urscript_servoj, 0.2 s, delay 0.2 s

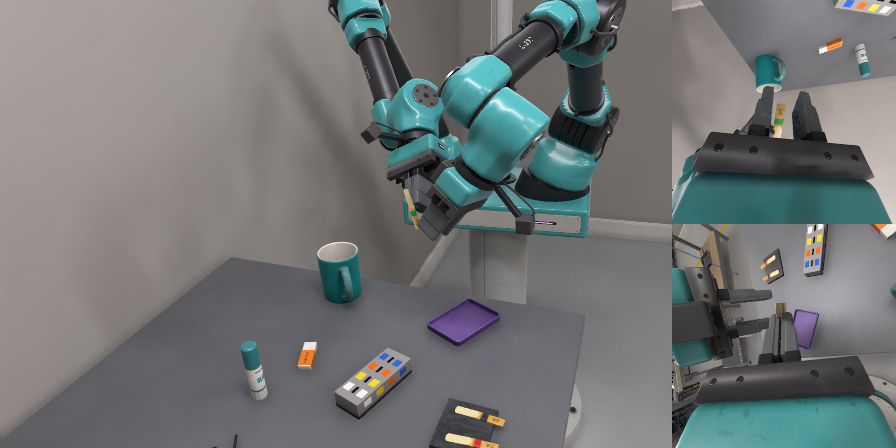R joints -16 33 112 -133 18 -26, 703 -18 219, 75 21 -62, -12 -89 -45, 1. L joints -17 49 62 16 65 -100, 746 20 202, 2 -58 -82, 93 -28 22, 26. Camera 1494 228 587, -80 -41 -43, -40 91 -12
servoj([-0.2811, 0.5694, 1.9535, -2.3191, 0.3084, -0.4463]) # right
rq_move(253) # right
servoj([-0.2933, 0.8552, 1.0750, 0.2746, 1.1305, -1.7478]) # left
rq_move(183) # left

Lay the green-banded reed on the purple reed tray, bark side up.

rq_move(249) # right
servoj([-0.3063, 0.8739, 1.0574, 0.2900, 1.1485, -1.7620]) # left
rq_move(192) # left
